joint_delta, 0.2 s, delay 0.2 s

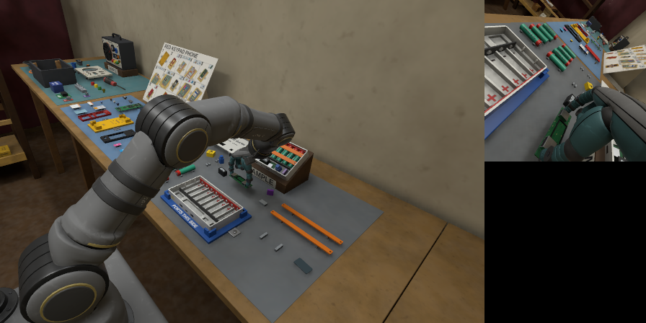R joints 8 38 16 77 30 66 -96, 531 126 43, -2 0 -100, 4 100 0, 40, tips 13 4 105, 13 77 106, 5 37 55. Torso joints 469. Base. Camera 52 -359 508, 60 61 -52, 73 -68 6

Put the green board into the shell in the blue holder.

R539292525774542479464485t501509500i501489500m501501498 B500500500
